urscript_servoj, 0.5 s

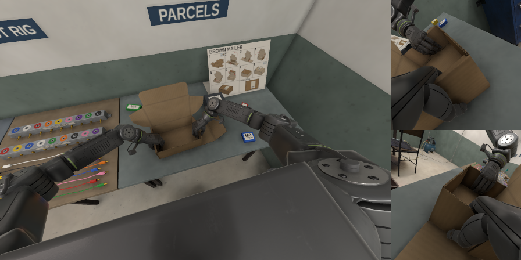R joints 44 32 -66 65 104 -73 -77, 449 -132 19, -26 7 -96, -10 99 10, 0, tips 12 33 104, 18 43 106, 4 43 105, -10 41 102, -23 39 91. L joints 50 39 -83 86 92 -47 -52, 442 98 16, -7 2 -100, -7 100 3, 10, tips 14 -28 103, 17 -49 103, 3 -52 104, -10 -50 101, -24 -52 92. Torso joints 856. Base. Head -16 58. Camera 114 -18 662, 51 -14 -85, -27 -96 0
servoj([0.7755, 0.5665, -1.1448, 1.1351, 1.8201, -1.2667, -1.3486]) # right
rq_move(255) # right
set_thumb([0.012, 0.033, 0.104]) # right
set_index([0.018, 0.043, 0.106]) # right
set_middle([0.004, 0.043, 0.105]) # right
set_ring([-0.010, 0.041, 0.102]) # right
set_little([-0.023, 0.039, 0.091]) # right
servoj([0.8766, 0.6813, -1.4406, 1.4981, 1.6004, -0.8213, -0.9036]) # left
rq_move(224) # left
set_thumb([0.014, -0.028, 0.103]) # left
set_index([0.017, -0.049, 0.103]) # left
set_middle([0.003, -0.052, 0.104]) # left
set_ring([-0.010, -0.050, 0.101]) # left
set_little([-0.024, -0.052, 0.092]) # left
set_torso([0.856])
set_base([0.000, 0.000, 0.0000])
set_head([-0.2731, 1.0198])

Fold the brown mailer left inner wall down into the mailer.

servoj([0.7377, 0.6407, -1.1407, 1.2995, 1.7459, -1.1475, -1.3400]) # right
set_thumb([0.013, 0.032, 0.104]) # right
set_index([0.018, 0.044, 0.106]) # right
set_middle([0.004, 0.044, 0.105]) # right
set_ring([-0.010, 0.042, 0.101]) # right
set_little([-0.023, 0.040, 0.091]) # right
servoj([0.8995, 0.6498, -1.4692, 1.4587, 1.6049, -0.8676, -0.8697]) # left
rq_move(255) # left
set_thumb([0.014, -0.037, 0.100]) # left
set_index([0.017, -0.048, 0.103]) # left
set_ring([-0.010, -0.051, 0.101]) # left
set_little([-0.023, -0.052, 0.092]) # left
set_torso([0.855])
set_base([0.000, 0.000, -0.0001])
